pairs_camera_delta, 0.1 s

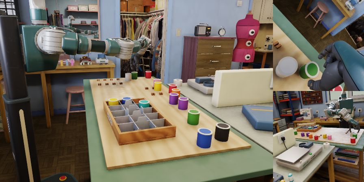R -15 -163 1512, -2 96 28, -51 -25 83, 40, tips 15 9 124, 14 84 125, 6 43 74, -10 40 66, -21 39 59. Base. Camera 369, 1 -96 -29

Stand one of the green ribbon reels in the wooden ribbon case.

position x=+1 y=+19 z=+6 rotation rx=+0.0 ry=+0.0 rz=+0.1 grip=+1 thumb thumb_x=+0 thumb_y=+0 thumb_z=+0 index index_x=+0 index_y=+0 index_z=+0 middle middle_x=+0 middle_y=+0 middle_z=-1 ring ring_x=+0 ring_y=+0 ring_z=+0 little little_x=+0 little_y=+0 little_z=+0 | base forward=+0 left=+0 turn_left=+0.0
